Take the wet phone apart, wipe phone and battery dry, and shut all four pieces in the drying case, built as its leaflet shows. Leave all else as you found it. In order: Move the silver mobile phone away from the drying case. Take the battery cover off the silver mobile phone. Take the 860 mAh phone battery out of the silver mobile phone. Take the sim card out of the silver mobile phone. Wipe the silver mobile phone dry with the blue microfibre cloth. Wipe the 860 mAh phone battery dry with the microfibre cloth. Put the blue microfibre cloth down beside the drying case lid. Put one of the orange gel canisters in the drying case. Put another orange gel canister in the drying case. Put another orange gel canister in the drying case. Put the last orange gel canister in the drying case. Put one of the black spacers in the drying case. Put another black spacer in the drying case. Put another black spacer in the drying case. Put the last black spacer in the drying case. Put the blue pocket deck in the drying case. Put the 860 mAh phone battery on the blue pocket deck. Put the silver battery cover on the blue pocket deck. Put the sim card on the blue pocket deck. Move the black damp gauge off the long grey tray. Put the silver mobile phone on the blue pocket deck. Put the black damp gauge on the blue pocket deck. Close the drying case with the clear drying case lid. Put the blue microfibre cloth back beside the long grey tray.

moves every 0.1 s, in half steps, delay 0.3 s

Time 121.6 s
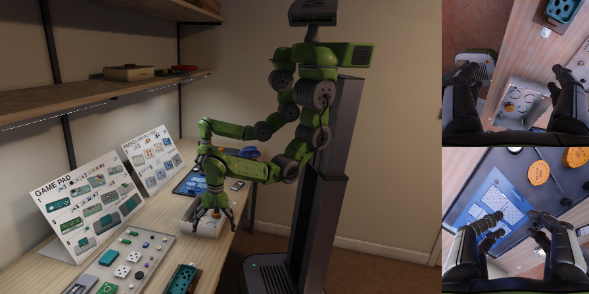C521 R482664599500600499586501552040t518472646i518528647m482528647r482472647e558606594 L497656451499600501400499493125t518571647i518430647m482430647r482571647e566611483

R529502625502514501500
R530502623503514499500
R530502623503514499500
R530502623503516499500
R529502625502516501500
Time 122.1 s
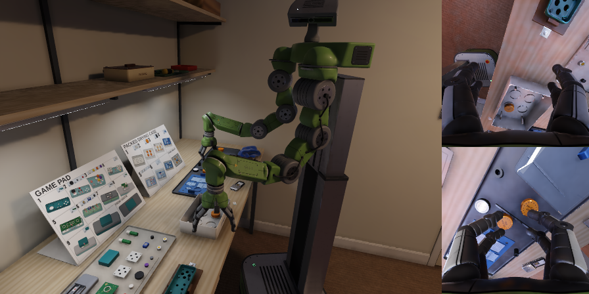C521 R487665632500600499592501540040t518472646i518528647m482528647r482472647e556605601 L498656451499600501400499493125t518571647i518430647m482430647r482571647e566611483

R529502625502514501500
R530502623502514501500
R530502623503514499500
R530502623503514499500
R530500623502514501500
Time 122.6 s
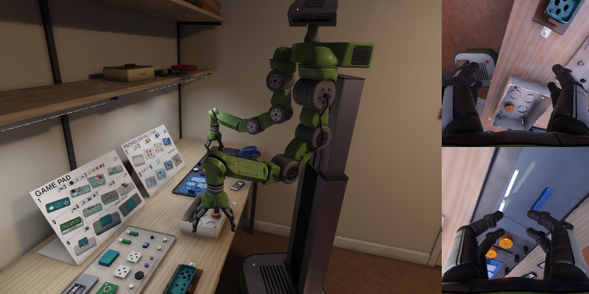C521 R494666664500600499596500527040t518472646i518528647m482528647r482472647e551602615 L497656451499600501400499493125t518571647i518430647m482430647r482571647e566611483

R530500623502514501500
R529500621502514501500
R527504608504514501500
R523510585504512501500
R514516550
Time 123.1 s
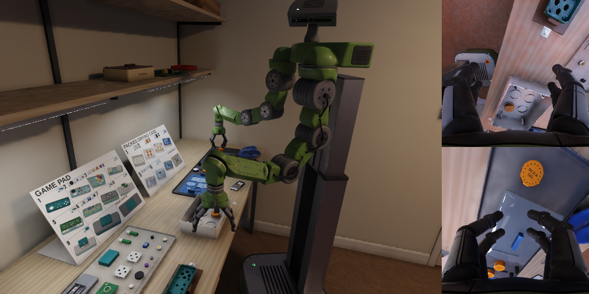C521 R501667697501600498599500514040t518472646i518528647m482528647r482472647e544593638 L497656451499600501400499493125t518571647i518430647m482430647r482571647e566611483

R506514519
R502510501
hold
hold
hold
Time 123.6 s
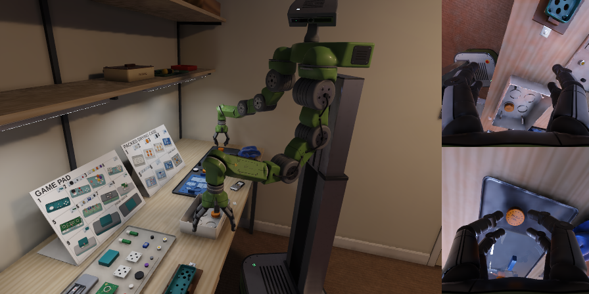C521 R504670712500600499600500508040t518472646i518528647m482528647r482472647e542587648 L497656452499600500400499493125t518571647i518430647m482430647r482571647e566611483

hold
hold
hold
R503498497
hold
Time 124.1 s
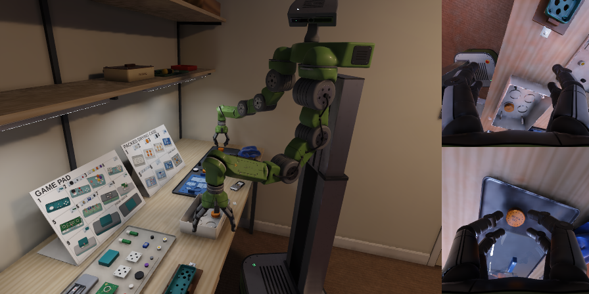C521 R504671712500600500600500508040t518472646i518528647m482528647r482472647e542587648 L497656451499600500400500493125t518571647i518430647m482430647r482571647e566611483

hold
hold
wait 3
R501514492t500498500i500501500m500501500r500499500
R502530490
R502536490
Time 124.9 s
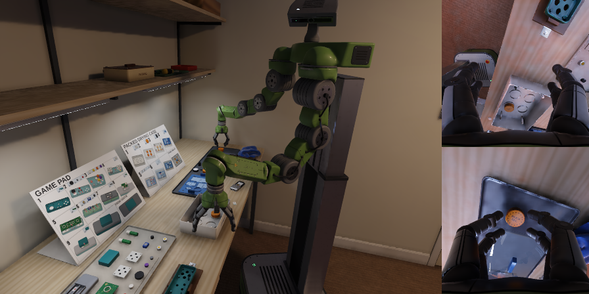C521 R504671712500600500600500508040t518472646i518528647m482528647r482472647e542587648 L497656451499600500400500493125t518571647i518430647m482430647r482571647e566611483

R501528496r500499500
R503520497
R503510499
hold
hold
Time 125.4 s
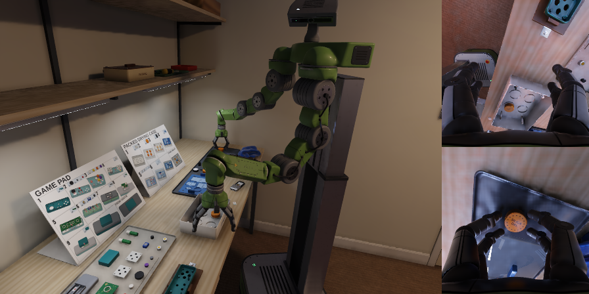C521 R504678710500600500600500508043t518470646i518529647m482529647r482471647e541587649 L497656451499600500400500493125t518571647i518430647m482430647r482571647e566611483

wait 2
Rt500502500i500497500m500497500r500503500
Rt500508500i500491500m500491500r500508500
Rt500512500i500488500m500488500r500512500
Rt500512500i500488500m500488500r500512500
Rt500502500i500496499m500496499r500504499
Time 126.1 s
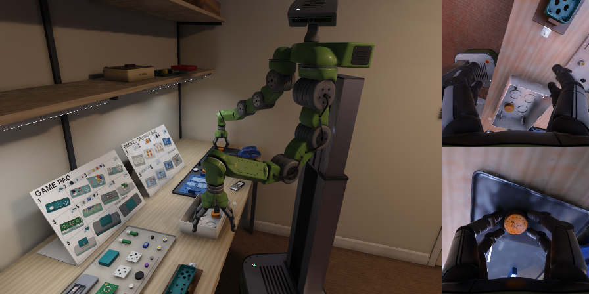C521 R504679710500600500600500508037t518473646i518526647m482526647r482473647e541587649 L497656451499600500400500493125t518571647i518430647m482430647r482571647e566611483

Rt500505498i500489496m500490496r500509497
Rt500511495i500482492m500482492r500516493
Rt500513494i500481492m500481492r500519492
R501498498i500483493m500483493
Ri500484494
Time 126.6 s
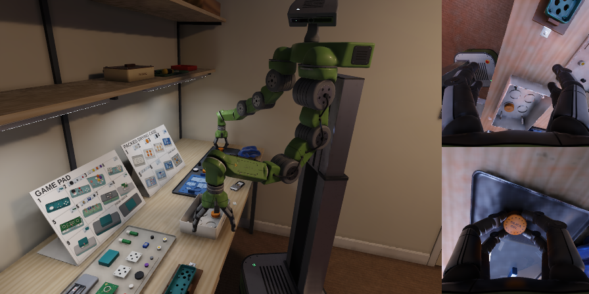C521 R504679710500600500600500508020t518481646i518517646m482517646r482481646e541587649 L497656451499600500400500493125t518571647i518430647m482430647r482571647e566611483

Rr500517494
hold
hold
hold
R502470490
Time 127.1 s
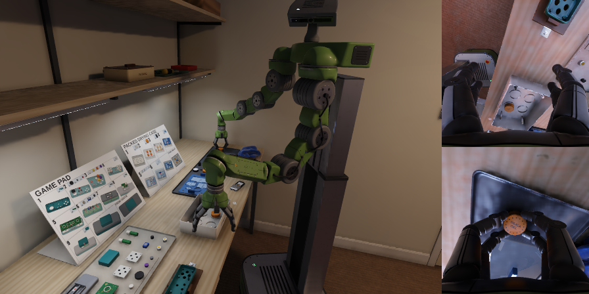C521 R504679710500600500600500508019t519482645i518517646m482517646r482482645e541587649 L497656451499600500400500493125t518571647i518430647m482430647r482571647e566611483

R496444475
R489446436500494500500
R481464400500488500500
R476482379498486499500
R473488375498484499500
R473494375498484499500
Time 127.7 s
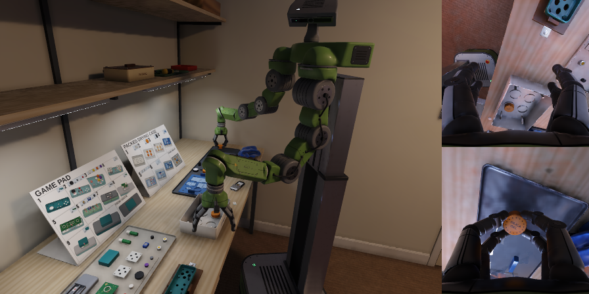C521 R502671702500600501599500511019t519482645i518517646m482517646r482482645e545595635 L498656452500600500400500493125t518571647i518430647m482430647r482571647e566611483

R475496376498486499500
R475494374498486499500
R475494374498484499500
R473494373498484499500
R473494375498486499500
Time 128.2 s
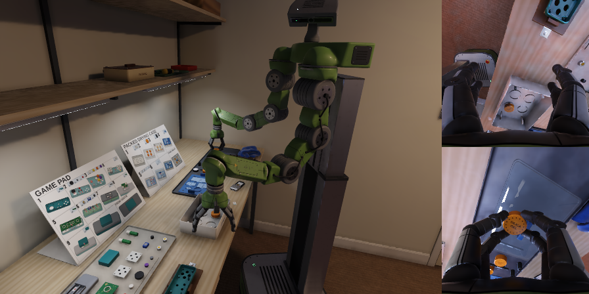C521 R495668670500600501597500524019t519482645i518517646m482517646r482482645e551604614 L497656451500600500400500493125t518571647i518430647m482430647r482571647e566611483

R473494373496486499500
R473494373496486501500
R473494375497484501500
R475494376498484499500
R477494375498484499500
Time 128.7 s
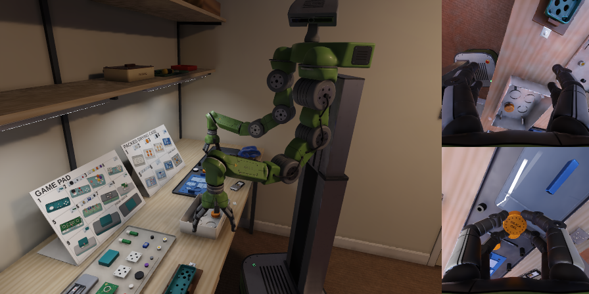C521 R488667637501600501593499537019t519482645i518517646m482517646r482482645e557606601 L497656451500600500400500493125t518571647i518430647m482430647r482571647e566611483

R480494374497486501500
R485494371497484501500
R490496373498484499500
R497494373498482499500
R502494371497482501500
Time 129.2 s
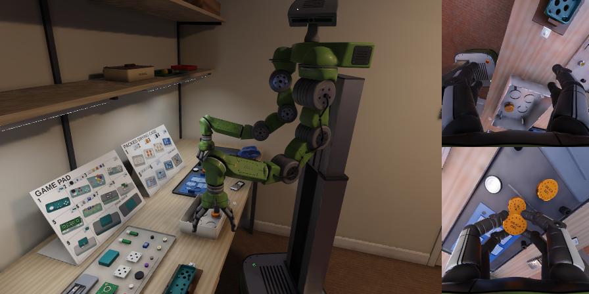C521 R481665605500600501587499549019t519482645i518517646m482517646r482482645e558607593 L497656451500600500400500493125t518571647i518430647m482430647r482571647e566611483

R504494372497482501500
R506494372497482501500i501483493m501484494r501517494
R507492375498482499500
R507494373498482499500i501483494m501484494r501517494
R507494373498482499500i501483494m501484494r501517494
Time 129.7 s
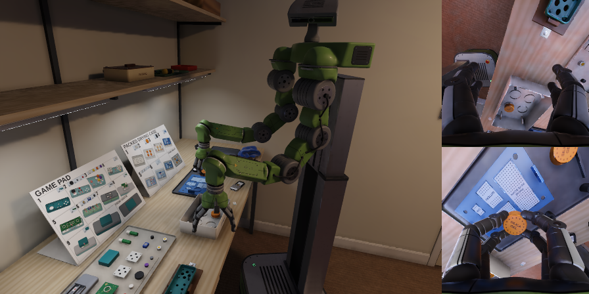C521 R481664572500600501578499562019t519482645i518517646m482517646r482482645e556607586 L498656451499600500400500493125t518571647i518430647m482430647r482571647e566611483

R507494373497482501500i501483493m501484494r501517493
R507492373496482501500i501483493m501484494r501517494
R507492373496482501500i501483493m501484494r501517494
R507494375498480499500i501483493m501484494r501517494
R507498379498480499500i501483493m501484494r501517494
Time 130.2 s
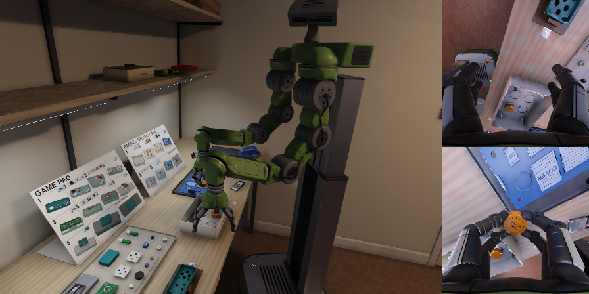C521 R482663539500600501567499574019t519482645i518517646m482517646r482482646e548604575 L497656451499600500400500493125t518571647i518430647m482430647r482571647e566611483

R505516408497486501500i502483493m502484494r502517493
R504534442i502483493m502484494r502517493
R505534474497498501500i502483493m502484493r502517493
R503522492i502483493m502484493r502517493
R502512501i502483493m502484493r502517493
